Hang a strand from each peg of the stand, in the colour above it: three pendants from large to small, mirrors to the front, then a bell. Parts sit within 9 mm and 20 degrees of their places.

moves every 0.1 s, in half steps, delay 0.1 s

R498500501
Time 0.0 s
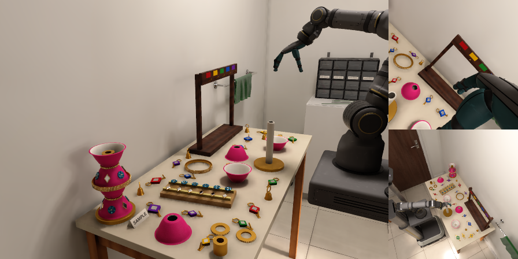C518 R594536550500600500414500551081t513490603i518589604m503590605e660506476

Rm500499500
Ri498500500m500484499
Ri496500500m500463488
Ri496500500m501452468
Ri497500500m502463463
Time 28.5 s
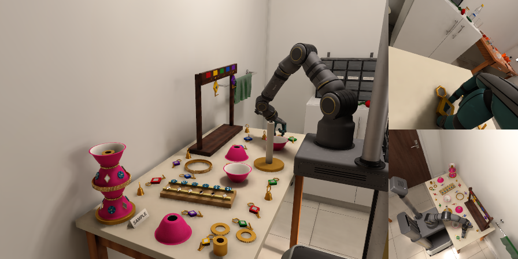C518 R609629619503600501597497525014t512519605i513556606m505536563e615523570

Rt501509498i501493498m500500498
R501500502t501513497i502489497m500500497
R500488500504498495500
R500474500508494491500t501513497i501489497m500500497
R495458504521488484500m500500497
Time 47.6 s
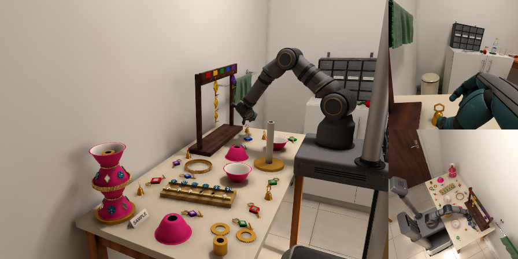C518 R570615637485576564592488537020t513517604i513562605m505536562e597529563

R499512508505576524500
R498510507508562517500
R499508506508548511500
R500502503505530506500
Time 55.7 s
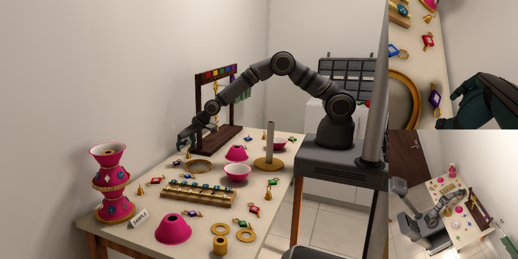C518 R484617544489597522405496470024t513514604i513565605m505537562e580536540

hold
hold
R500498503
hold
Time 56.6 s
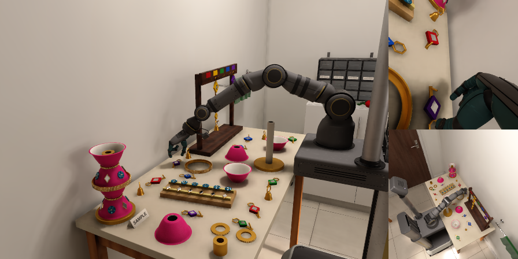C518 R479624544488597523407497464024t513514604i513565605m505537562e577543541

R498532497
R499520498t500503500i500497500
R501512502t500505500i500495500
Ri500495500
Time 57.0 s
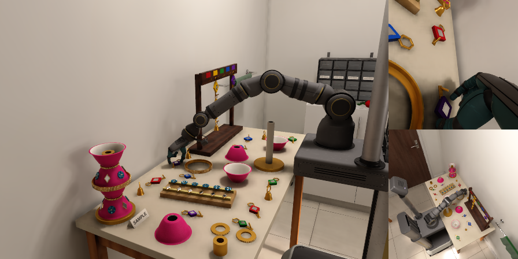C518 R478629543489597523406498465022t513515604i513563605m505537562e575547540

R501502502t500504500i500495500
Rt500504500i500495500
Rt500504500i500495500
Ri500495500
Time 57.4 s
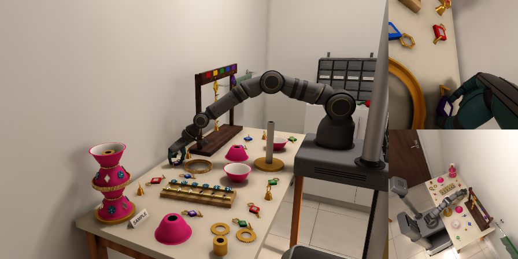C518 R478629543489597523406498465017t512518604i513558605m505537562e575547540

Rt501501500i500498500
Rt501505499i501495499m500500499
Rt501510498i501491497m500500497
R501500502501500502500t501512498i501490497
R500488500505498504500m500500497
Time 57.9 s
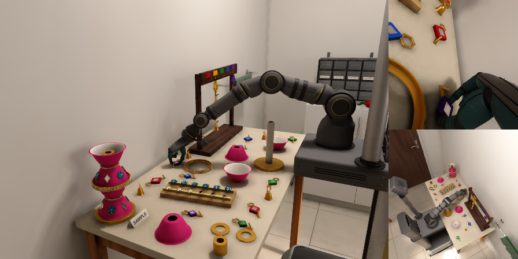C518 R478629543489597523406498465014t512519604i513555605m505537561e575547540

R504472499509498506500i501490497m500500497
R523452498513496508500i501492498
R552442499514496509500t501507499i501495499m500500497
R590438507517496510500t501506499
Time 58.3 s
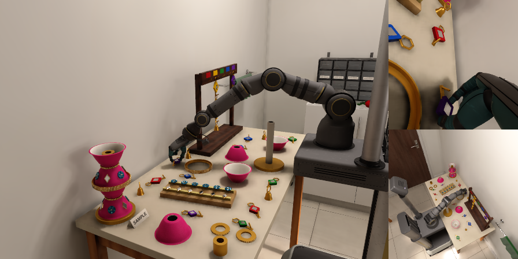C518 R479625543486595527407497464014t512520605i513555605m505537557e577542538

R620440517520496510500t501507498i501494498m500500498
R639446536524496512500t501508498i501492498
R641452555525496514500t501510498i501491498m500501498
R633460578528496514500i501490498e592426509
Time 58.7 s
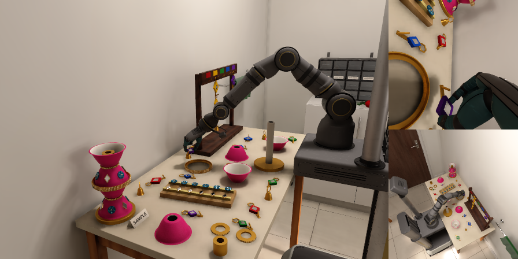C518 R497615546478590538408494461014t512520604i513556605m505537555e589522535

R622462593531494514500t501511498i502489497e583442518
R610466610535494514500m500500499
R597464617541492514500
R586466625546490515500
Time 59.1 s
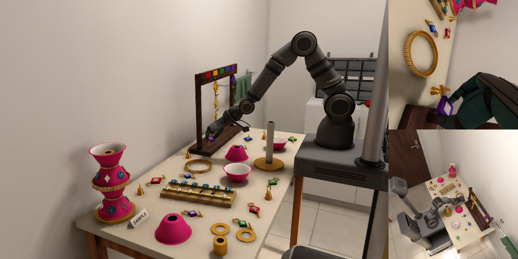C518 R519607561469579553410493457014t512520604i513555605m505538553e604510537

R579464628552488516500
R574462632558486517500t501510498i501491498
R568458634565484516500t501507499i500495499
R566454635572478513500t501505499i500496499m500500501
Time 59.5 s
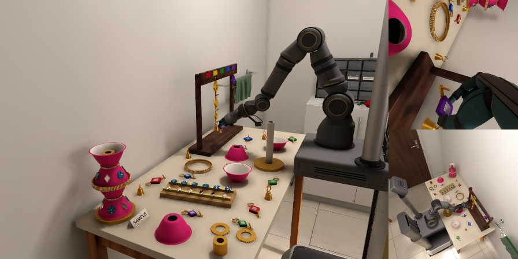C518 R535599587456552573415500448014t512520605i514555605m505538553e611508542

R563452635578470511500t501506499i500494499m500500502
R562448636579462506500t500505499i500495499
R562446636578454501500
R563442635573448498500m500499501
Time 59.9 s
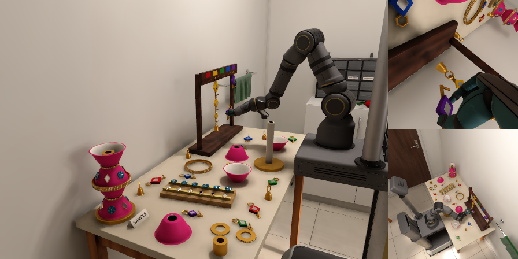C518 R544591608441517579423519439014t513520605i513556606m505538554e611510548

R563442630569442496500
R558444621559440496500
R551450609551442494500t500506499i501494498m500500501
R536462588539450496500t500507499i501492498
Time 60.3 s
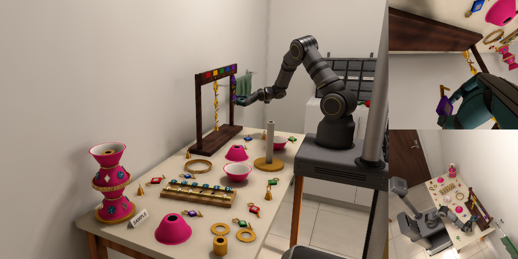C518 R555578633415487552450552431014t512520605i513556606m506537555e612521566

R518476567530460497500t500508499m500501499
R504488539519476498500t501505499i501495499
Rm500501500
Rm500500501
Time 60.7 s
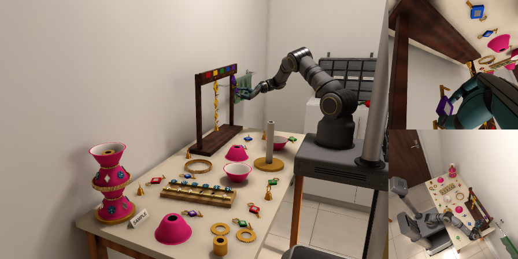C518 R558574643406482528467565431014t512520605i513556605m506537555e613530575

Rt500505499
hold
hold
hold
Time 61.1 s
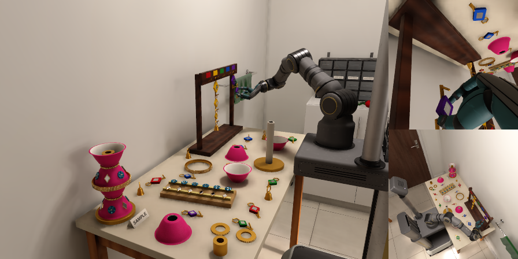C518 R558574643406482528467565431014t512520605i513556605m506537556e613530575

R499498498
hold
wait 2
R492504499498500501500
R486508498497502502500
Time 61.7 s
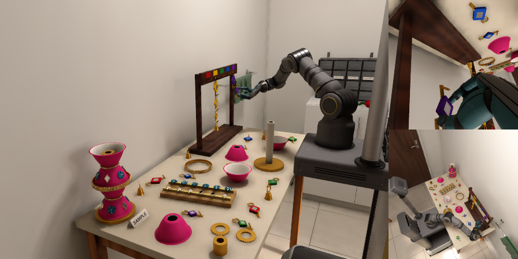C518 R558574643406482529467565431014t512520605i513556605m506537556e613530575

R478514504
R474516509
R477518512
R483516508
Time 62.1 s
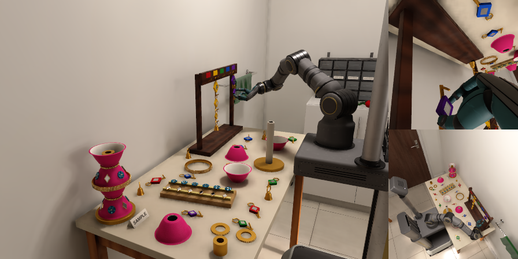C518 R554577644406481529466564431014t512520605i513556605m506537556e612533576

hold
hold
hold
hold
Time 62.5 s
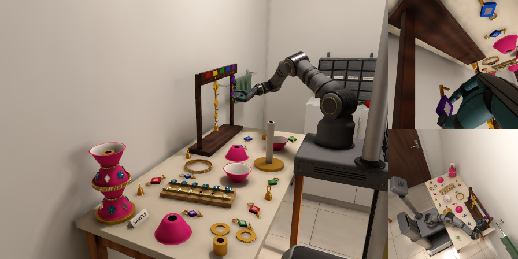C518 R553578644406481530466564431014t512520605i513556605m506537556e611534577

hold
R500500500t500502500i500498500
R500502500t500499500i500501500
hold
R502500499t500498500i500502500
R512498493495504504500t500498500i500502500
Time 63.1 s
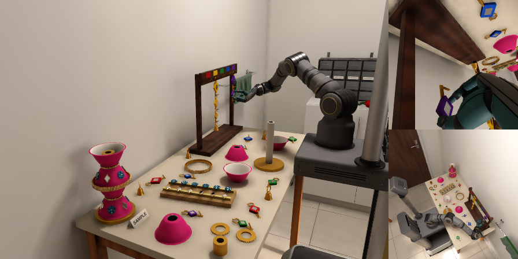C518 R553578644406481530466564431016t512518605i513557606m506537556e611534577

R525498486490508507500t500497500i500503500
R539502486481518512500t500496500i500506500m500499503
R546506491472526519500t501500500i500502500m500499504
R547510500456538525500t501496500i500506500m500500505
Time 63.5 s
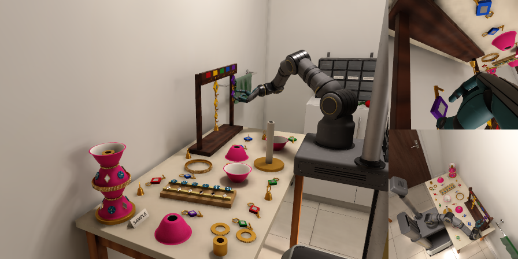C518 R557578643409480535460559430020t512516605i513561606m506537556e612531575

R546512511446546531500t501495500i500506500m500500504
R540514517438552534500t500495500
R541518524435552534500
R539520526434552535500
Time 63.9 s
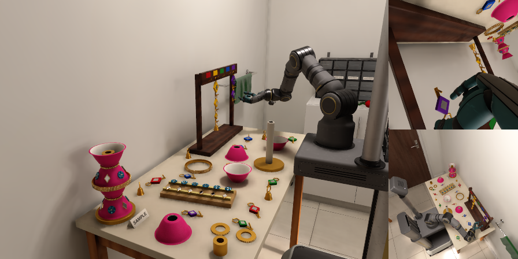C518 R565580645425480563434528430028t513511605i513567606m506537562e616527574

R536520528437550532500
R524512519457534522500
R513506510478518511500
hold
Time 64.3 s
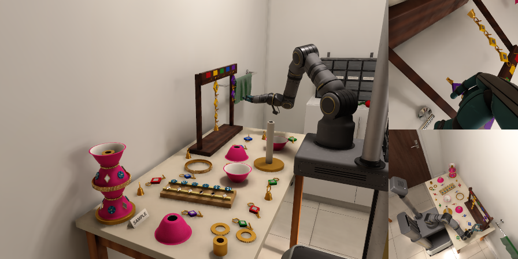C518 R573584650450496587414490450029t513510605i513568606m506536562e619525573

hold
hold
B500501500
B500508500
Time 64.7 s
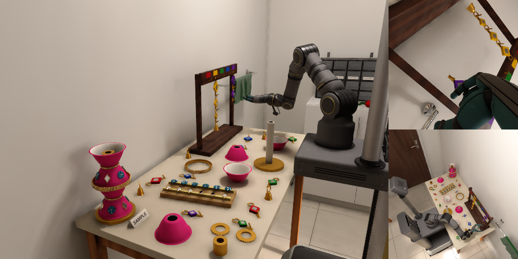C518 R573584651452498588413487452029t513510605i513568606m506536562e619525573

B500521500
R496498495 B500536500
B500549500
B501558500
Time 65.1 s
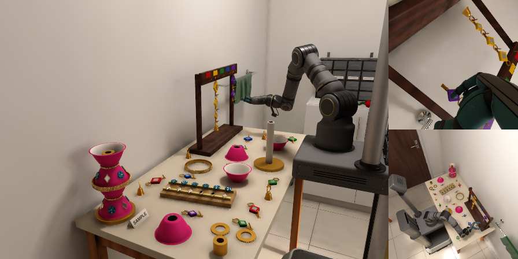C518 R569584642452498588413487452029t513510605i513568606m506536562e615525567

B501562500
B501560500
B500555500
B500546500
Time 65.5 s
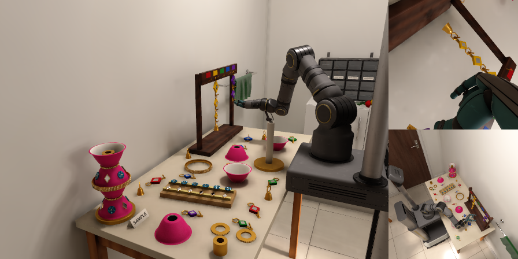C518 R555584617452498588413488452029t513510605i513568606m506536562e601525540

B500533500
B500518500
hold
hold
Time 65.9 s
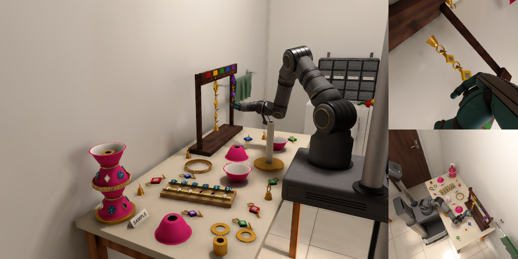C518 R551584609452498588413488452029t513510605i513568606m506536562e597525532

hold
hold
R501500502498502501500
R513510510490508503500
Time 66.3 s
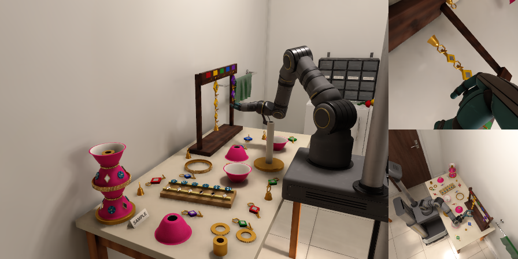C518 R551584609452498588413487452029t513510605i513568606m506536562e597525532

R527520520479520506500
R536526525461534512500
R539528526449548518500
R542526526439556526500
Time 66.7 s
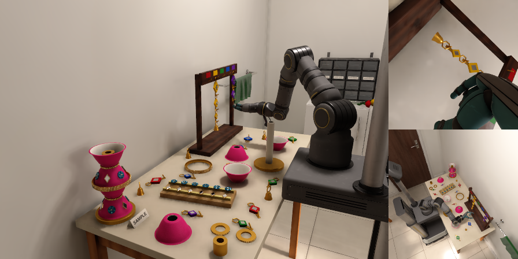C518 R556588613464510593408477467029t513510605i513568606m506536562e598524532

R544528525438560531500
R548528524440560537500
R548528521444560539500
R552528519448560544500
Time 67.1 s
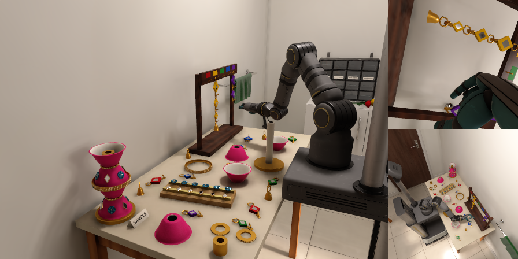C518 R565594617493540591412455513029t513510605i513568606m506536562e599521529

R556526518450560547500
R561528514454560549500
R564528512457560550500
R568526507461562552500
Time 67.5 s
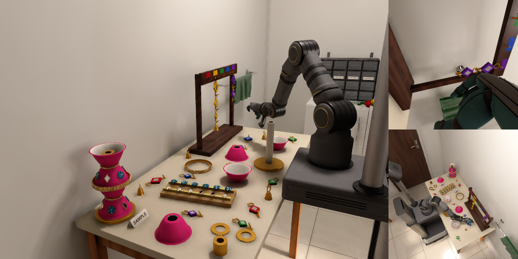C518 R576600620508566575440443556029t513510605i513568606m506536562e600519527

R570524503464562555500
R572524499466564555500
R574526495471562554500
R574524489475562554500
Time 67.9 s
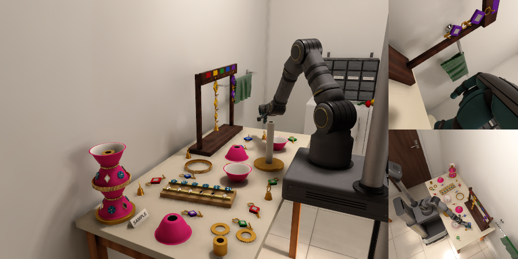C518 R590606619506585553493448585029t513510605i513568606m506536562e603517527

R578524484478562551500
R578524481481562552500
R580526477483562550500
R581526474486562548500
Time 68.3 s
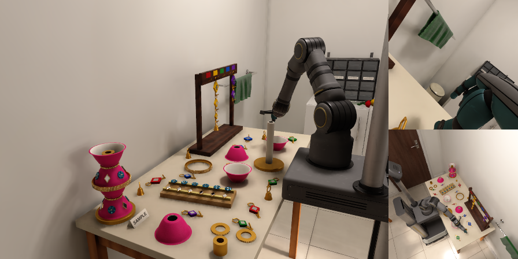C518 R603610616494591542540464584029t513510605i513568606m506536562e606516526

R582528473489562546500
R581530472491562544500e526500505
R577534470492560543500
R565536474495552536500
